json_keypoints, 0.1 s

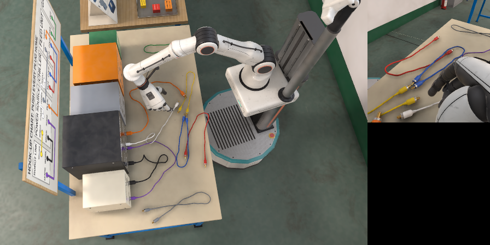R 552 -56 87, -47 -13 -87, -5 99 -13, 55, tips 21 14 177, 21 118 178, 9 62 105, -14 57 94, -30 55 85. Base. Camera 763 695 1683, -15 -35 -93, -94 33 3
{"arm": {"points": [609.2, -39.7, 191.3, 554.2, -92.6, 91.5, 550.6, -18.7, 82.1], "thumb": [21.5, 14.2, 176.7], "index": [21.1, 118.5, 178.1], "middle": [9.2, 61.6, 105.0], "ring": [-13.8, 57.0, 93.8], "little": [-30.1, 55.1, 84.8]}, "base": [0.0, 0.0, 0.000]}

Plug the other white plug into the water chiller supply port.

{"arm": {"points": [599.2, -28.6, 184.2, 559.7, -94.9, 85.1, 537.1, -24.5, 75.1], "thumb": [21.3, 14.3, 176.6], "index": [21.8, 118.7, 178.3], "middle": [9.2, 61.7, 104.7], "ring": [-13.9, 57.1, 93.8], "little": [-30.5, 55.4, 84.6]}, "base": [0.1, 0.0, 0.000]}
